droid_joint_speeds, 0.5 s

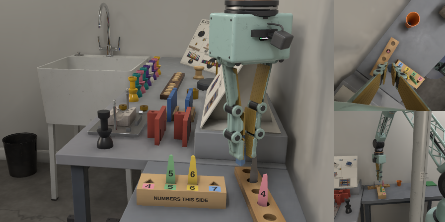R joints -26 39 105 0 35 -96, 713 328 116, 1 1 -100, -85 -53 -1, 14. Torso joints 164. Camera 664 -353 375, -13 95 -28, 99 14 1

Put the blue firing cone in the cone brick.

[-0.04, -0.05, 0.16, -0.02, -0.09, -1.45, 1.00, 0.000]
